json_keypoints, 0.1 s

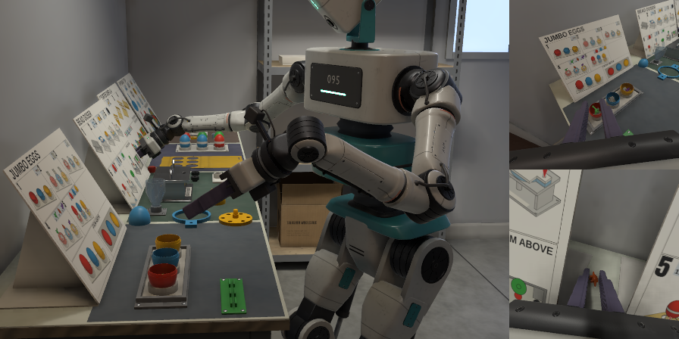R 457 -789 817, 80 -21 -56, -26 -97 0, 22. L 632 224 987, 45 -69 -57, -84 -55 0, 25. Base. Camera 1081 1181 1325, -50 -83 -24, -86 51 1
{"right": {"points": [361.3, -763.8, 884.2, 462.6, -769.0, 816.7, 451.8, -809.5, 816.7]}, "left": {"points": [577.8, 306.6, 1055.4, 612.8, 211.8, 986.7, 650.6, 236.7, 986.6]}, "base": [0.0, 0.0, 0.000]}

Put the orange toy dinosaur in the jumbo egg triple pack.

{"right": {"points": [361.2, -763.8, 884.3, 462.2, -770.5, 816.9, 452.2, -808.0, 817.0]}}
